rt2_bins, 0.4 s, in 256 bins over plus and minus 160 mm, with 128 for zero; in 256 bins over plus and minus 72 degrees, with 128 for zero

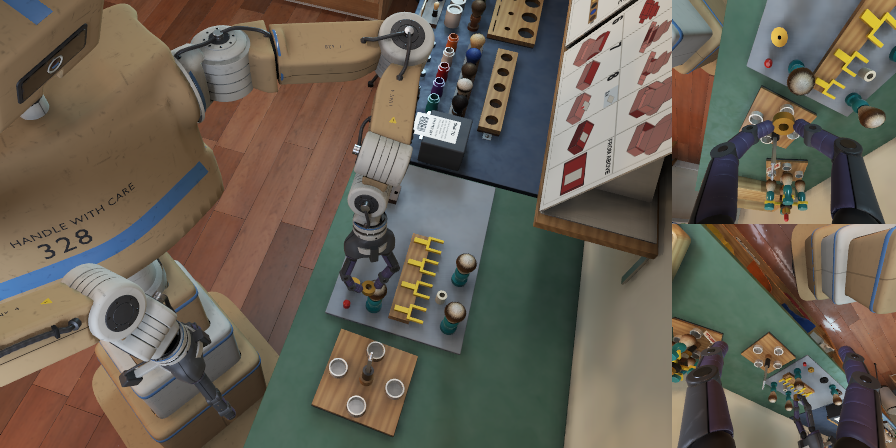R 326 1 273, 6 21 -98, -97 25 0, 126, tips 0 -74 146, 0 74 147. L 348 332 168, 21 -12 -97, 49 87 0, 21, tips 0 19 145, 0 -19 146. Base. Camera 661 -63 1151, -39 38 -84, 66 75 2

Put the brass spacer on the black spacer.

0 128 128 128 128 128 128 0 128 128 128 128 128 128 182 82 152 128 128 126 242 128 128 128 128 128 128 128 128 128
